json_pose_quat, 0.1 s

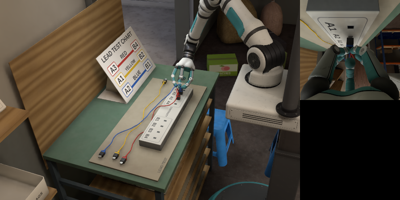R 482 -159 105, 1 72 -69, -59 56 58, 23, tips 0 -13 146, 12 -3 146, 14 20 147, 13 -17 93, -23 -7 147. Base. Camera -49 1282 1122, 36 -73 -58, -91 -40 -8
{"arm": {"position": [0.482, -0.159, 0.105], "rotation": [0.123, -0.283, 0.875, 0.372], "gripper": 0.023, "thumb": [0.000, -0.013, 0.146], "index": [0.012, -0.003, 0.146], "middle": [0.014, 0.020, 0.147], "ring": [0.013, -0.017, 0.093], "little": [-0.023, -0.007, 0.147]}, "base": [0.000, 0.000, 0.000]}

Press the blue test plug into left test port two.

{"arm": {"position": [0.482, -0.159, 0.097], "rotation": [0.123, -0.283, 0.875, 0.373], "gripper": 0.024, "thumb": [0.000, -0.014, 0.147], "index": [0.014, -0.004, 0.147], "ring": [0.012, -0.017, 0.094]}}
